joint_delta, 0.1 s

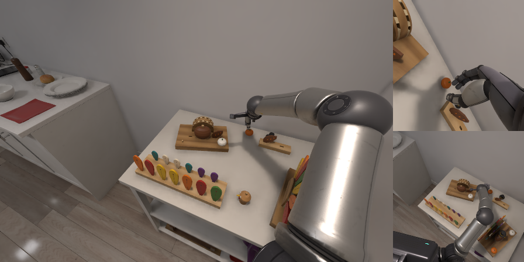R joints 146 45 -5 84 96 32 -122, 529 -489 982, -6 -12 -99, 80 -60 2, 19, tips 13 24 105, 20 55 105, 6 55 106, -9 34 55. Torso joints 780. Base. Head -24 43. Camera 127 -37 1458, 67 -30 -68, -41 -91 0

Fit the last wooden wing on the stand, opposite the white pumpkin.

R565591458461528511426501t500499500i500500500m500500500r500500499
